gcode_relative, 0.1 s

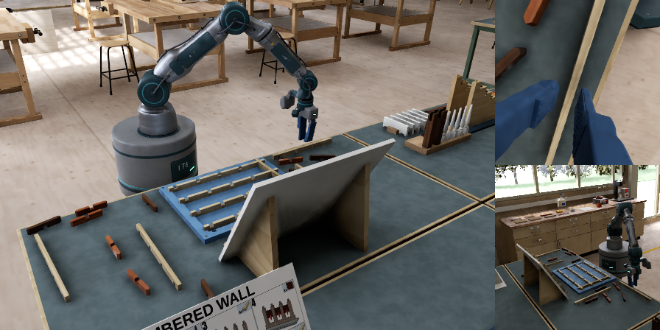R 494 386 49, -1 1 -100, -93 38 1, 24. Base. Camera 1267 -1145 825, -50 72 -47, 82 57 0

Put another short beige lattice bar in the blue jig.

G91 G1 X-0.1 Y0.9 Z-5.2
